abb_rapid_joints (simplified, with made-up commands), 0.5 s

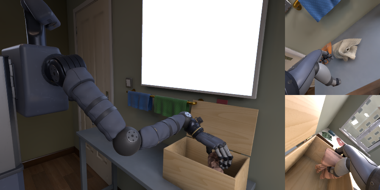R joints 12 44 2 79 -14 -90 83, 444 -680 138, -3 -34 -94, -8 -94 34, 25, tips 15 28 125, 21 67 125, 4 68 126, -12 62 122, -28 65 109. L joints 42 48 -71 124 21 -75 67, 454 139 130, 0 -1 -100, -99 14 0, 73, tips 15 -3 125, 21 -91 126, 4 -91 125, -12 -92 122, -28 -93 108. Torso joints 799. Camera -224 -815 506, 77 62 -15, 63 -77 1
T_ROB_R: MoveAbsJ [12.2,43.8,2.0,79.1,-14.4,-89.9,82.9], v10, fine, tool0;
T_ROB_R: g_MoveTo 24.8;
T_ROB_R: Set_thumb [14.8,27.9,124.5];
T_ROB_R: Set_index [21.2,67.0,125.2];
T_ROB_R: Set_middle [4.4,68.4,125.6];
T_ROB_R: Set_ring [-12.2,62.1,121.7];
T_ROB_R: Set_little [-28.0,64.5,109.4];
T_ROB_L: MoveAbsJ [41.9,47.7,-71.2,124.0,20.5,-74.7,66.6], v10, fine, tool0;
T_ROB_L: g_MoveTo 72.7;
T_ROB_L: Set_thumb [14.9,-3.0,124.7];
T_ROB_L: Set_index [20.9,-90.7,125.6];
T_ROB_L: Set_middle [4.1,-90.6,125.3];
T_ROB_L: Set_ring [-12.1,-92.0,121.7];
T_ROB_L: Set_little [-27.7,-92.8,107.9];
Set_torso [798.9];

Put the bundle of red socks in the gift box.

T_ROB_R: MoveAbsJ [12.2,42.7,1.4,77.6,-15.3,-88.6,84.1], v30, fine, tool0;
T_ROB_R: g_MoveTo 23.4;
T_ROB_R: Set_thumb [14.9,28.5,124.8];
T_ROB_R: Set_index [21.2,67.0,124.9];
T_ROB_R: Set_middle [4.3,68.8,125.5];
T_ROB_R: Set_ring [-12.3,62.7,121.7];
T_ROB_R: Set_little [-27.9,64.5,109.4];
T_ROB_L: g_MoveTo 73.1;
T_ROB_L: Set_thumb [15.1,-2.6,124.7];
T_ROB_L: Set_index [20.9,-90.3,125.6];
T_ROB_L: Set_ring [-12.2,-92.4,121.7];
T_ROB_L: Set_little [-27.2,-92.4,107.6];
